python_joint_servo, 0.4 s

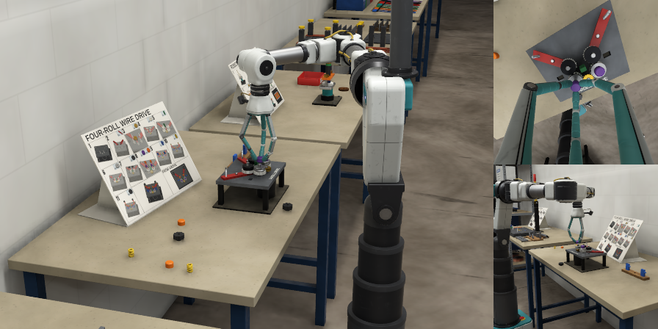R joints 90 86 -90 122 -91 89 15, 357 -349 153, 0 0 -100, -93 -37 0, 17, tips 0 -14 199, 13 7 199, -13 8 199. Torso joints 367. Base. Camera 188 1786 927, 9 -93 -35, -100 -10 -1
arm.servo_j([1.568, 1.495, -1.562, 2.135, -1.590, 1.551, 0.264])
arm.gripper.move(0.017)
arm.move_thumb(0.000, -0.014, 0.199)
arm.move_index(0.013, 0.007, 0.199)
arm.move_middle(-0.013, 0.008, 0.199)
torso.move(0.367)
base.move(0.000, 0.000, 0.000)

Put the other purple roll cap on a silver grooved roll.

arm.servo_j([1.561, 1.491, -1.566, 2.134, -1.598, 1.544, 0.266])
arm.gripper.move(0.002)
arm.move_thumb(0.000, -0.005, 0.196)
arm.move_index(0.000, 0.000, 0.194)
arm.move_middle(0.001, -0.001, 0.194)
